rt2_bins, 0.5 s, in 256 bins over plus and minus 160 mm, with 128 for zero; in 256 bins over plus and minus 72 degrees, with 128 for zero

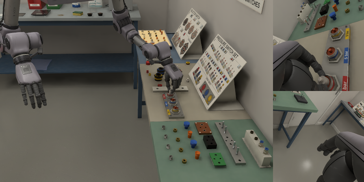R 350 -300 213, 0 0 -100, 100 0 0, 96, tips 15 -12 123, 26 105 124, 5 106 125, -16 106 122, -40 102 103. L 372 382 52, 0 0 -100, -99 -11 0, 5, tips 15 -30 125, 21 -58 126, 5 -43 69, -12 -41 61, -27 -39 55. Base. Camera 1361 -521 781, -72 49 -49, 56 83 1

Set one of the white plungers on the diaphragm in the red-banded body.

0 128 128 128 128 128 128 0 128 128 128 128 128 128 128 128 128 128 128 128 128 128 128 128 128 128 128 128 128 235 127 133 129 128 123 130 128 128 128 128 128 128 128 128 128 128 128 128
